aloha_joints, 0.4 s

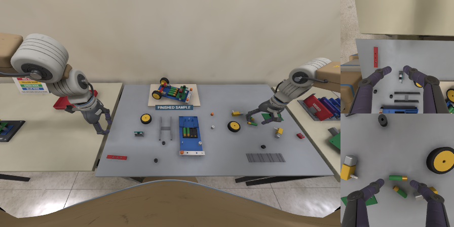R joints 96 48 -124 71 -62 12 41, 425 -467 840, 0 0 -100, 29 96 0, 58, tips 0 -38 146, 0 37 146. L joints 113 39 -117 121 -70 7 -6, 338 267 935, 1 0 -100, 100 7 1, 26, tips 0 22 146, 0 -21 147. Torso joints 514. Base. Head 0 54. Camera 94 -1 1373, 58 0 -81, 0 -100 0
[1.964, 0.676, -2.041, 2.117, -1.228, 0.121, -0.109, 0.20, 0.000, 0.022, 0.146, 0.000, -0.021, 0.147, 1.677, 0.845, -2.163, 1.241, -1.084, 0.217, 0.724, 0.46, 0.000, -0.038, 0.146, 0.000, 0.037, 0.146, 0.514, 0.000, 0.000, 0.000, -0.001, 0.948]

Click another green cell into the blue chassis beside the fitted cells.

[1.963, 0.676, -2.041, 2.117, -1.228, 0.122, -0.110, 0.20, 0.000, 0.022, 0.147, 0.000, -0.021, 0.147, 1.633, 0.828, -2.158, 1.212, -1.054, 0.213, 0.731, 0.46, 0.000, -0.038, 0.146, 0.000, 0.037, 0.147, 0.514, 0.000, 0.000, 0.000, 0.001, 0.948]
